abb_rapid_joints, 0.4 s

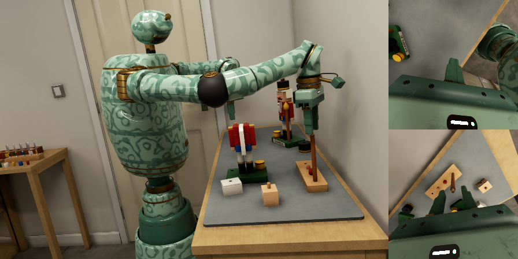R joints 88 32 -70 65 120 -125 103, 604 -267 1006, -1 0 -100, -49 -87 0, 38. L joints 96 33 -90 128 124 -110 55, 349 100 990, 1 0 -100, -97 -25 -1, 0. Torso joints 326. Base. Camera 434 -1159 1255, -20 95 -23, 97 17 -15
T_ROB_R: MoveAbsJ [88.3,32.1,-70.2,64.5,120.3,-124.7,103.1], vmax, fine, tool0;
T_ROB_R: g_MoveTo 38.2;
T_ROB_L: MoveAbsJ [95.6,33.4,-89.7,128.2,123.7,-110.2,54.8], vmax, fine, tool0;
T_ROB_L: g_MoveTo 0.0;
Set_torso [326.4];
Set_base [0.0,0.0,0.0];

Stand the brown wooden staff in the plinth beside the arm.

T_ROB_R: MoveAbsJ [86.5,32.1,-69.9,64.6,117.9,-122.5,101.7], vmax, fine, tool0;
T_ROB_L: MoveAbsJ [95.6,33.3,-89.7,128.1,123.8,-110.2,54.8], vmax, fine, tool0;
